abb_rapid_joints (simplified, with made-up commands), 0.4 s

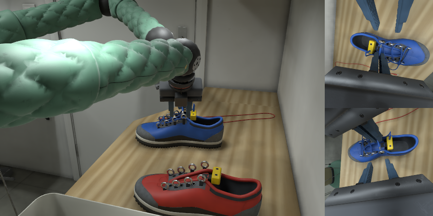R joints 98 21 -100 92 112 -58 -33, 793 148 138, -6 47 -88, 99 13 0, 36. L joints 110 51 -114 113 -98 63 -26, 791 228 130, 34 -10 -93, -94 -2 -34, 4. Torso joints 548. Base. Camera 863 -610 467, -15 91 -38, 99 15 -1
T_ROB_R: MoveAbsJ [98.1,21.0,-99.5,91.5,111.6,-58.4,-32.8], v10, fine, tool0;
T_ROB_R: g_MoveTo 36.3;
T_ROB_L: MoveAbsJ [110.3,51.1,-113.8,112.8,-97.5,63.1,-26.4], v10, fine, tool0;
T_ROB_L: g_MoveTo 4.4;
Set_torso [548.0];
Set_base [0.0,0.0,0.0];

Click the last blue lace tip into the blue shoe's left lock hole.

T_ROB_R: MoveAbsJ [97.1,19.8,-99.7,90.2,111.0,-57.9,-32.9], v50, fine, tool0;
T_ROB_R: g_MoveTo 14.3;
T_ROB_L: MoveAbsJ [108.2,53.0,-112.9,112.0,-94.4,57.3,-31.0], v30, fine, tool0;
T_ROB_L: g_MoveTo 0.4;
Set_torso [549.1];
